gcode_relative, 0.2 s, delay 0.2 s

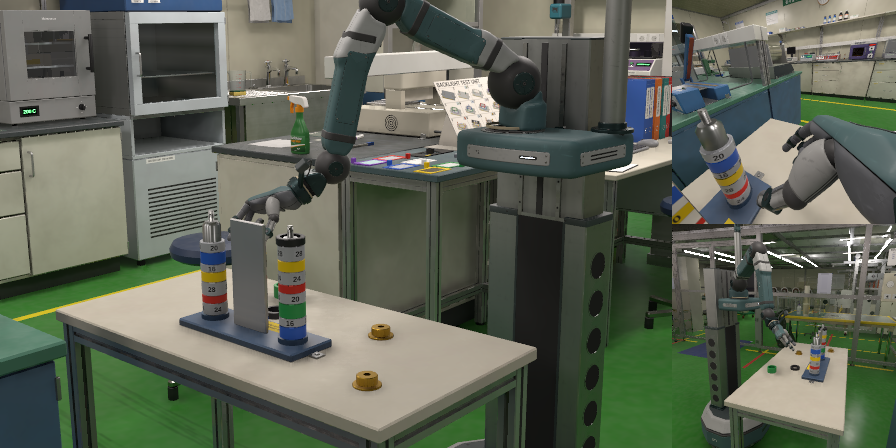R 580 -292 157, 69 17 -71, 24 -97 0, 43, tips 16 7 124, 15 87 126, 7 43 72. Base. Camera 1730 1159 593, -68 -70 -22, -72 70 -1

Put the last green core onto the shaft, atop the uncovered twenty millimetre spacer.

G91 G1 X-47.0 Y-5.1 Z-28.7 A0.0 B-0.1 C-3.2 S43.6
